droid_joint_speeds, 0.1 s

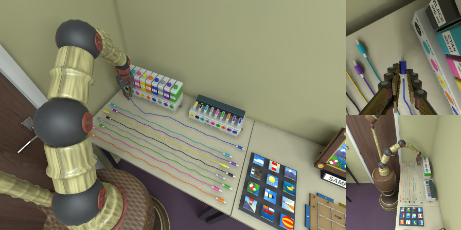R joints -27 35 25 78 6 37 -43, 624 324 895, 4 9 -100, 91 -41 0, 13. Torso joints 264. Base. Camera 60 -253 1708, 54 25 -80, 44 -90 2

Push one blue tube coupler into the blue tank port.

[0.12, -0.11, 0.03, 0.12, 0.01, -0.02, 0.56, 1.00, 0.000, 0.000, 0.000, 0.00]
